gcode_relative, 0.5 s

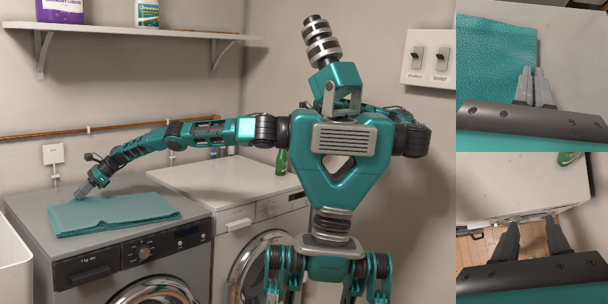R 517 71 228, 33 33 -88, 70 -71 0, 42. L 178 895 52, -33 65 -68, 86 51 7, 6. Camera -1232 241 627, 96 7 -26, 9 -100 4

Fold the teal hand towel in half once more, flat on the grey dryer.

T2 G91 G1 X4.3 Y4.0 Z-1.5 A1.8 B1.0 C0.0 S37.3
